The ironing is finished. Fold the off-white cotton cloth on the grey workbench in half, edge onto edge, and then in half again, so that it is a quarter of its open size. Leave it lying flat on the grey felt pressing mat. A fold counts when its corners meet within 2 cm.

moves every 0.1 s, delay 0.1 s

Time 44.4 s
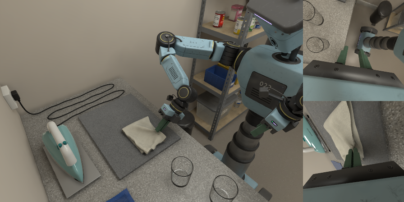C540 R507667392443578472570563534003e516598474 L589625356478594526577500564033e661578297

R502508501
R498506498
R496504497
hold
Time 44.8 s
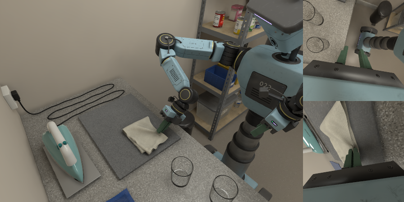C540 R507670392443578473570563534003e516599473 L589625356478594526577500564033e661578297

hold
hold
R498498499500500500510
R496496497500500500521
R495495497
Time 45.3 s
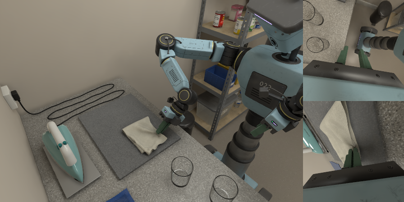C540 R506669391443578473570563534012e516599473 L589625356478594526577500564033e661578297

R496495498
R501495501
R506494503500499500500
R509493505499496501500
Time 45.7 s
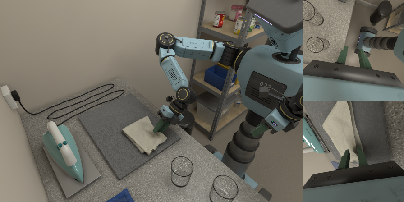C540 R506667391443578472570563534024e516598474 L589625356478594526577500564033e661578297

R510492507498492503500
R509492510497489505500
R509492512497487505500e505499529
R508493513497488504500e507500529
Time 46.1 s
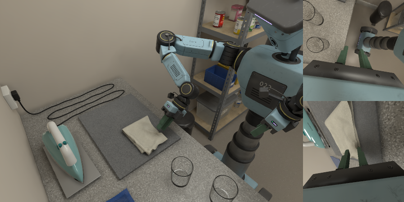C540 R510664394444574462561568541024e518598484 L589625356478594526577500564033e661578297

R507495511497491504500
R504498507498495502500
hold
hold
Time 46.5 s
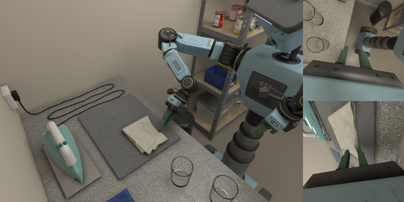C540 R513662399445570453553572545024e520599491 L589625357478594526577500564033e661578297

hold
R499498500505495504500
R498497499509489509500
R498497498510488510500e499499498
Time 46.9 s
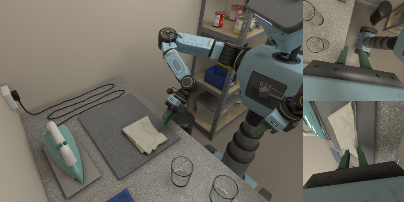C540 R512661398445569454548572551024e520597491 L589625357478594526577500564033e661578297

R499497498510488510500
R499497498510488510500
R498497498510488509500
R497497498510488509500e500498499
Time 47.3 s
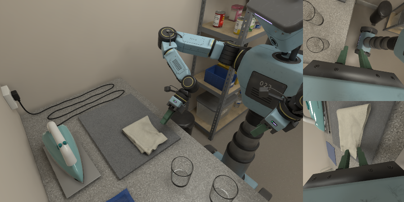C540 R512660397443568454525568569024e520596489 L589625357478594526577500564033e661578297

R498498498510487510500e500504500
R498499497510488510500
R497498497510488510497
R497498497510488510497e500498497
